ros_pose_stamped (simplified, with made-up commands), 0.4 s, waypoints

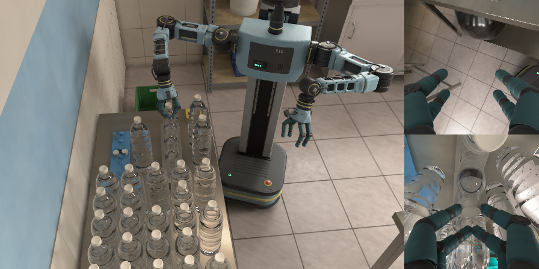R 445 -380 251, 35 24 -91, -55 83 0, 23, tips 18 -20 131, 19 19 130, -19 7 126, -19 -6 126. L 485 160 294, 41 -7 -91, -70 -66 -27, 71, tips 19 43 131, 19 -44 131, -19 -44 131, -19 44 131. Base. Camera 1561 41 1371, -67 -16 -72, -25 97 1
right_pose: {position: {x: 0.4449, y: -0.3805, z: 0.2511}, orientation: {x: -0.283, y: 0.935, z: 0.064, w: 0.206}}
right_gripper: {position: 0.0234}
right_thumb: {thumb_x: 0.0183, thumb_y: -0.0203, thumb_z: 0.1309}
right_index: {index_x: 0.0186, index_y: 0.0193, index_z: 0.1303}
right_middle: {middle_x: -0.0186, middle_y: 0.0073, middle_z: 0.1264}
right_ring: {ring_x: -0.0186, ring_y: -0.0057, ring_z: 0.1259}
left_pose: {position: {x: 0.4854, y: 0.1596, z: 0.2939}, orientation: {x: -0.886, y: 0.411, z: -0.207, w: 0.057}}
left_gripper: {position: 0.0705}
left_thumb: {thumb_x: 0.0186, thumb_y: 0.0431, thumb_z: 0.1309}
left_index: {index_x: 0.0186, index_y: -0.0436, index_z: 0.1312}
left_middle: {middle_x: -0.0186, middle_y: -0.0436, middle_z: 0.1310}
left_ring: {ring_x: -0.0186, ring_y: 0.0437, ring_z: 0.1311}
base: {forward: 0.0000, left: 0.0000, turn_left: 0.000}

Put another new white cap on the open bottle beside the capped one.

right_pose: {position: {x: 0.4418, y: -0.3777, z: 0.2430}, orientation: {x: -0.432, y: 0.876, z: 0.097, w: 0.192}}
right_gripper: {position: 0.0084}
right_thumb: {thumb_x: 0.0183, thumb_y: -0.0088, thumb_z: 0.1275}
right_index: {index_x: 0.0196, index_y: 0.0003, index_z: 0.1228}
right_middle: {middle_x: -0.0186, middle_y: 0.0034, middle_z: 0.1248}
right_ring: {ring_x: -0.0186, ring_y: -0.0030, ring_z: 0.1247}
left_pose: {position: {x: 0.4854, y: 0.1596, z: 0.2938}, orientation: {x: -0.886, y: 0.411, z: -0.207, w: 0.056}}
left_gripper: {position: 0.0701}
left_thumb: {thumb_x: 0.0186, thumb_y: 0.0429, thumb_z: 0.1309}
left_index: {index_x: 0.0186, index_y: -0.0433, index_z: 0.1312}
left_middle: {middle_x: -0.0186, middle_y: -0.0432, middle_z: 0.1310}
left_ring: {ring_x: -0.0186, ring_y: 0.0435, ring_z: 0.1310}
